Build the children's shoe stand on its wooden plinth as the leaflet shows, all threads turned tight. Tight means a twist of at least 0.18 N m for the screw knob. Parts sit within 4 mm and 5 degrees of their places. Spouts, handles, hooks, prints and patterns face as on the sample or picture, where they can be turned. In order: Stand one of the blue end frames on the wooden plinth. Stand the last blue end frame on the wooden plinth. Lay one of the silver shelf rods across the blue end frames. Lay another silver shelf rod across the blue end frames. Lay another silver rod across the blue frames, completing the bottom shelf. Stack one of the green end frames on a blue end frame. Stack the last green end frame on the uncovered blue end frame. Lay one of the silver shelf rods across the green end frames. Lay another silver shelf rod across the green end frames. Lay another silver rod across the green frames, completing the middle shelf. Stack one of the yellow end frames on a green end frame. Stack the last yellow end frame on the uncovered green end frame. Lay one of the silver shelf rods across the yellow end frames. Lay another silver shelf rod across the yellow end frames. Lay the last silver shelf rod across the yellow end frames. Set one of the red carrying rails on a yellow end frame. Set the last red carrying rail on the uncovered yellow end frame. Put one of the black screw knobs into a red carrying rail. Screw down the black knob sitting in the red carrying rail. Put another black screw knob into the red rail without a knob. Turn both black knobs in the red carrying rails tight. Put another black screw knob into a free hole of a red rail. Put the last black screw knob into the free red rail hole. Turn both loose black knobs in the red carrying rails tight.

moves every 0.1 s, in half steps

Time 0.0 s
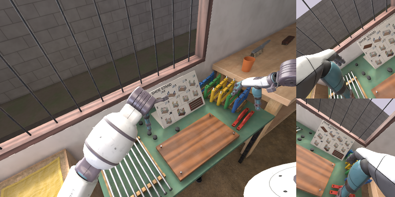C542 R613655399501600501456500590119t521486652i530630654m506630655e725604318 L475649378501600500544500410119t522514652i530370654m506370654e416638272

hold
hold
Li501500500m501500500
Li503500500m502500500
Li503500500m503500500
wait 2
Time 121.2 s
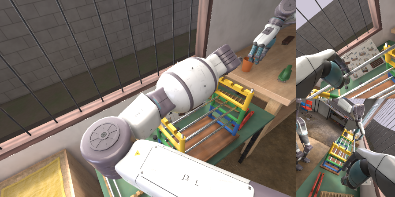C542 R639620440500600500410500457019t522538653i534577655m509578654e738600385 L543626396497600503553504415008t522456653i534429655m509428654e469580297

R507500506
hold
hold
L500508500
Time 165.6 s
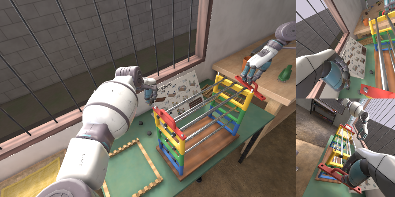C542 R621633414496600500403496476008t521543653i533572654m509572655e750585377 L488634397500600501468500405023t521463653i533420654m509420655e456579261

R459446492497468499500 L543402487499466498500e498448486
R454444490499468498500 L552410483499466498500e498452490
R440428490500468500500 L565418479500466500500
R430420486500470500500 L581438474500466500500
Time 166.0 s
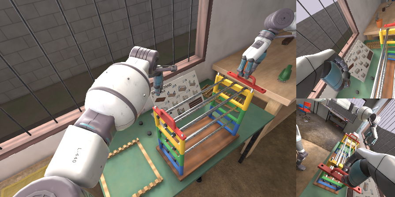C542 R611620412496600498411496454008t521543653i533572654m509572655e737588388 L500616393500600500492500400023t521463653i533420654m509420655e456569259

R425416486500480500500 L592454471500470500500
R430430486 L598468468500474500500
R448464488499498498500e450490530 L600478468499480498500e508472527
R468492493 L592476471499486498500
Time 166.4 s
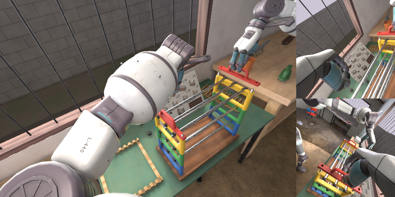C542 R598609410497600498414497448008t521543653i533572654m509572655e722587398 L520609387500600501510501400023t521463653i533420654m509420655e457563263

R488504497 L575482477
R497504499 L552490483498498501500
R500500500501500502500 L527494492
hold
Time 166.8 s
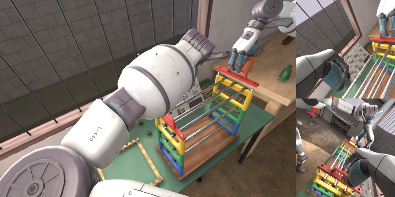C542 R597610409497600498414496448008t521543653i533572654m509572655e720587399 L529607384500600501512501401023t521463653i533420654m509420655e458560267

Lt500489497
hold
R500500500
R503508501
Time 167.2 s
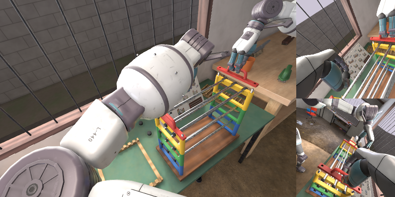C542 R597610409497600498415496448008t521543653i533572654m509572655e720587398 L529607384500600500512500401023t521463653i533420654m509420655e458560267

R503516501499498503500
R501520502500498504500
R501520502
R503516501501500502500
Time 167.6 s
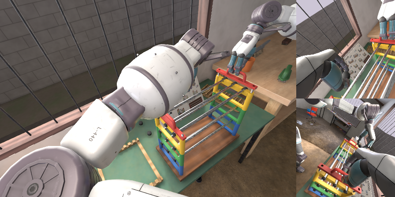C542 R597614410495600498415494447008t521543653i533572654m509572655e722589398 L529607384500600500512500401023t521463653i533420654m509420655e458560267

R502512499
R500508500
R500508500
R500508500
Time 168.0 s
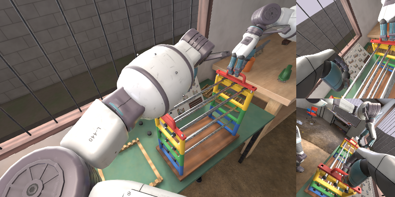C542 R597616410494600498415494448008t521543653i533572654m509572655e722590397 L529607384500600500512500401023t521463653i533420654m509420655e458560267

R500508500
R500506500
R500502500
hold
hold
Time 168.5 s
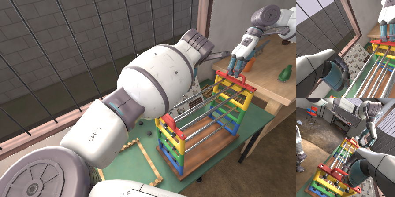C542 R597617410494600498415494448008t521543653i533572654m509572655e723590397 L529607384500600500512500401023t521463653i533420654m509420655e458560267

R500508500t500511497m500493497
R500516500
R500520500
R500518500
